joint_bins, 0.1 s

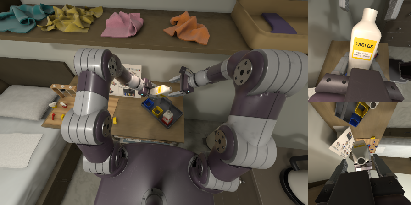R joints 1 16 12 112 66 51 33, 450 -41 399, 18 70 -69, -97 0 -25, 80. L joints 2 19 33 98 73 48 -158, 467 45 318, 18 -70 -69, -97 0 -26, 59. Torso joints 821. Base. Camera 13 8 904, 55 6 -84, 11 -99 0

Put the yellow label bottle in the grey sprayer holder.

126 129 130 129 132 126 124 216 128 128 128 128 128 128 128 134 128 128 128 128
